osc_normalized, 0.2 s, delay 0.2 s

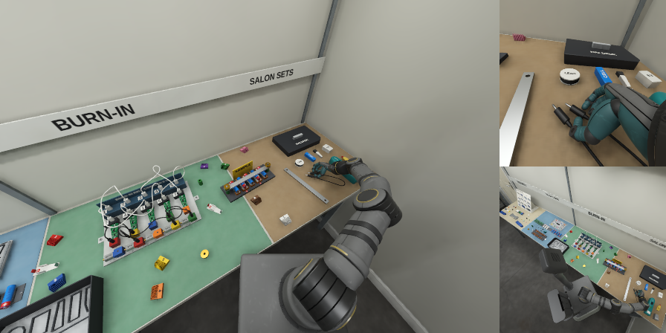R 590 -186 0, -10 54 -84, 99 4 -9, 10, tips 15 24 91, 15 55 91, 5 37 62. Base. Head 0 48. Camera 18 158 699, 67 0 -74, 0 -100 0

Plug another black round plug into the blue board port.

[0.003, 0.013, 0.000, 0.013, -0.089, -0.029, 0.95, 0.000, 0.000, 0.000, 0.000, -0.010, -0.003, 0.000, 0.000, 0.000, 0.000, 0.000, 0.000, 0.000, 0.000]
